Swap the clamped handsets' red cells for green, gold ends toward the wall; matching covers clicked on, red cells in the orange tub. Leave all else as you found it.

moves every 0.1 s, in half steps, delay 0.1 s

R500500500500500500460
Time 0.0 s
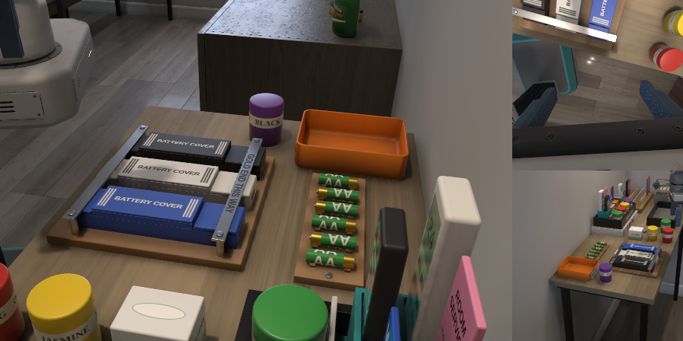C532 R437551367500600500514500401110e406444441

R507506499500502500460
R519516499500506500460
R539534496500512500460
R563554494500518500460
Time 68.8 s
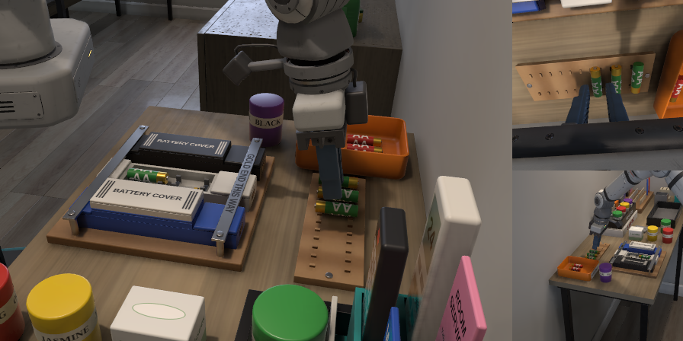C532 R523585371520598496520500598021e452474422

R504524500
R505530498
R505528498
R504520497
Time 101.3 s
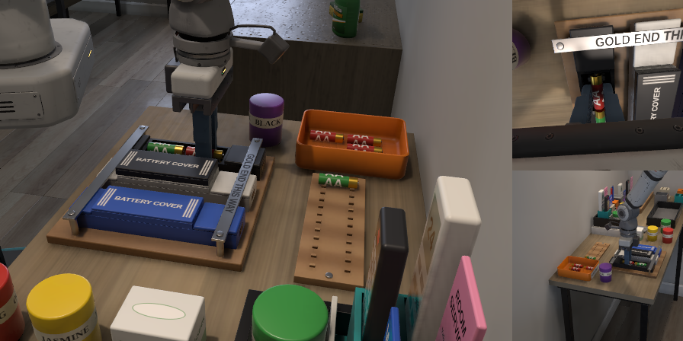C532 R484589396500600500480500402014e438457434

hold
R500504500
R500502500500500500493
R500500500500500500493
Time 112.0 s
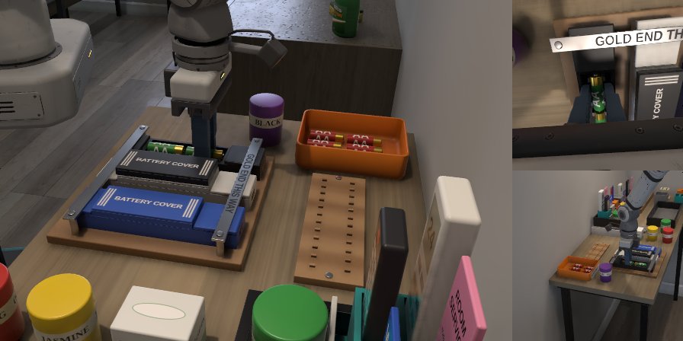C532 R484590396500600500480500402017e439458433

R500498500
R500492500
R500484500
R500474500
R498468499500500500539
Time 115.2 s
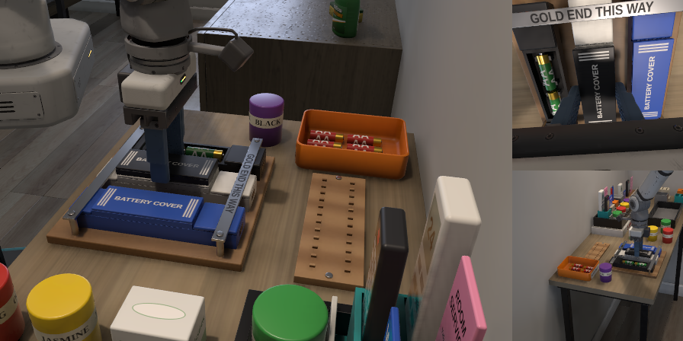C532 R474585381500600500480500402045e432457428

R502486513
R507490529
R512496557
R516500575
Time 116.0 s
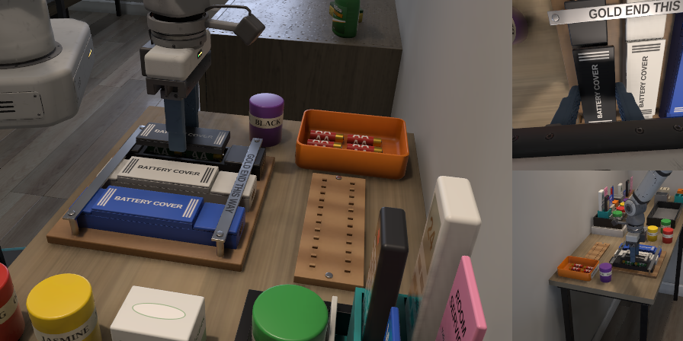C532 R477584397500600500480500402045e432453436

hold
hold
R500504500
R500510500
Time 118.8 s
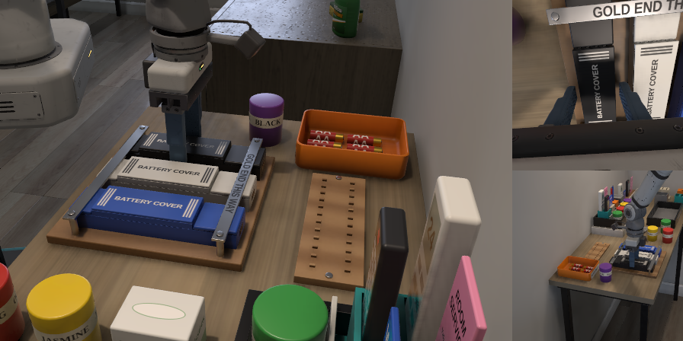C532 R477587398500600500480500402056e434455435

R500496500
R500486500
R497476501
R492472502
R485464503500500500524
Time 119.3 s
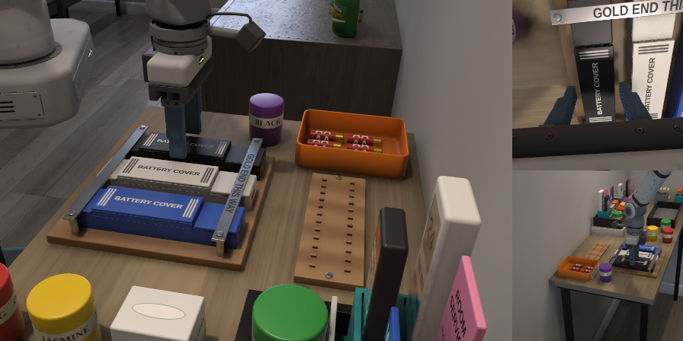C532 R477585398500600500480500402056e433454436

R474444506
R464424507
R461418508
R466428508
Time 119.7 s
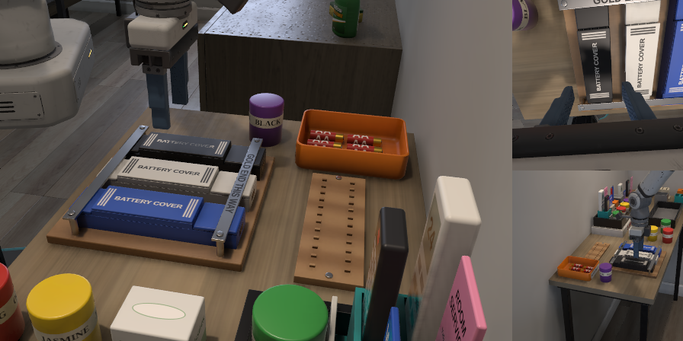C532 R472573399500600500480500402067e423448443

R477448505
R487470502
R496488500
hold
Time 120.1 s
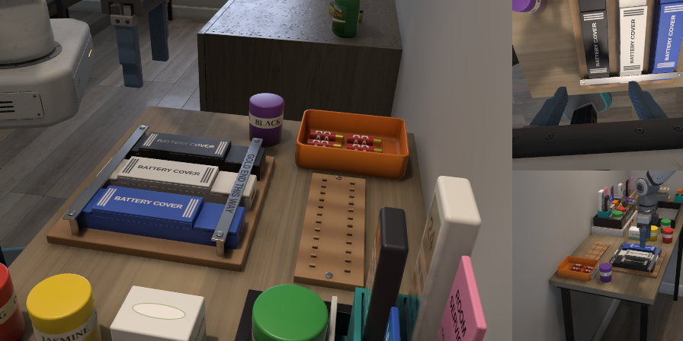C532 R466561400500600500480500402080e414444450

hold
hold
hold
hold
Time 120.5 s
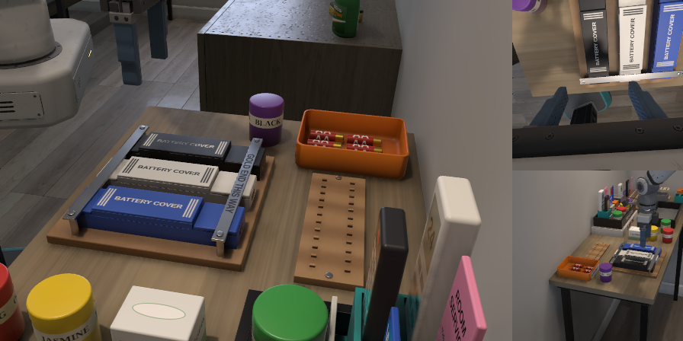C532 R466561400500600500480500402080e414444450

hold
hold
hold
hold
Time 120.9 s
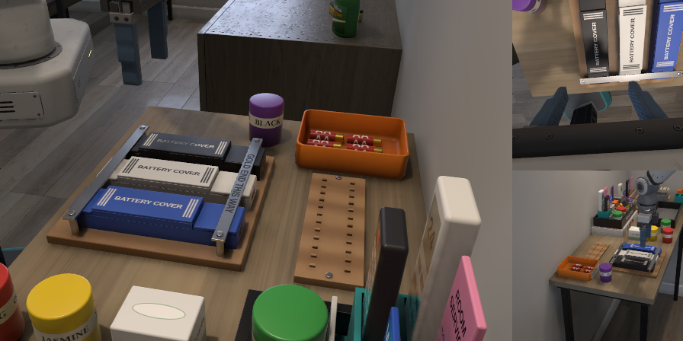C532 R466561400500600500480500402080e414444450

done
